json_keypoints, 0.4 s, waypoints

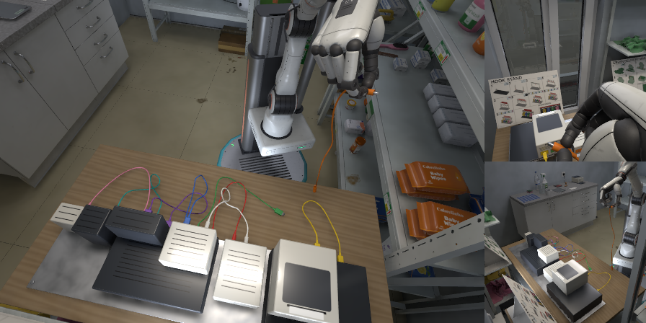R 532 -77 494, 47 30 -83, 54 -84 0, 0, tips 25 53 154, 26 77 157, 9 65 88, -14 62 79, -31 60 72. Base. Camera 854 -434 810, -54 18 -82, 24 97 5
{"arm": {"points": [475.0, -113.4, 593.0, 526.2, -68.8, 493.6, 536.9, -85.7, 493.5], "thumb": [24.8, 53.4, 154.0], "index": [26.3, 77.0, 157.4], "middle": [9.4, 64.6, 88.4], "ring": [-14.3, 61.8, 79.2], "little": [-31.3, 60.0, 71.9]}, "base": [0.0, 0.0, 0.000]}

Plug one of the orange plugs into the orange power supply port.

{"arm": {"points": [540.7, 20.9, 581.7, 593.3, 68.1, 484.2, 604.3, 51.4, 484.1], "thumb": [30.1, 79.7, 137.6], "index": [32.0, 51.9, 140.3], "middle": [9.4, 64.5, 87.9], "ring": [-14.6, 62.3, 78.5], "little": [-30.5, 59.4, 71.7]}, "base": [0.0, -0.1, 0.000]}
